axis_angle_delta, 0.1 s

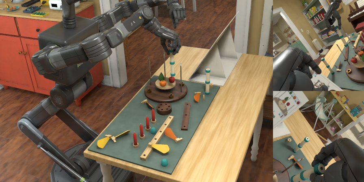R 513 114 266, 9 1 -100, 90 43 8, 10, tips 16 32 124, 23 58 125, 6 57 125, -11 42 56, -22 42 51. L 402 452 260, 25 -46 -85, -55 66 -51, 15, tips 15 -26 124, 16 -68 125, 6 -44 74, -10 -40 66, -21 -39 60. Base. Camera 1084 -1247 955, -42 74 -52, 89 45 -8

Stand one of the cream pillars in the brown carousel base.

right position: -5.2 0.8 3.1; rotation: -0.89 0.46 0.00 1.2; gripper: 0.0; thumb: 0.0 1.3 -0.5; index: -0.1 -0.6 -0.2; middle: 0.0 -0.8 -0.4; ring: 0.0 0.0 0.0; little: 0.0 0.0 0.0
left position: 0.0 0.0 0.0; rotation: 0.79 -0.60 0.08 0.1; gripper: 1.4; thumb: 0.0 0.0 0.0; index: 0.0 0.0 0.0; middle: 0.0 0.0 0.0; little: 0.1 0.0 0.0
base: 0.0 0.0 0.0
